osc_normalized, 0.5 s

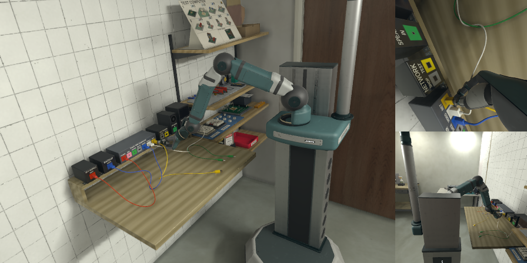R 299 -650 927, 44 -90 2, -10 -6 -99, 0, tips 17 47 124, 21 56 126, 6 44 64. Base. Camera 1231 431 1589, -70 -59 -40, -61 78 -11

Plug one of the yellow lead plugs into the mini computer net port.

[0.013, -0.060, -0.004, -0.006, -0.001, -0.005, 0.99, 0.018, 0.093, -0.061, 0.018, -0.084, -0.065, 0.000, 0.007, -0.011, 0.000, 0.000, 0.001]
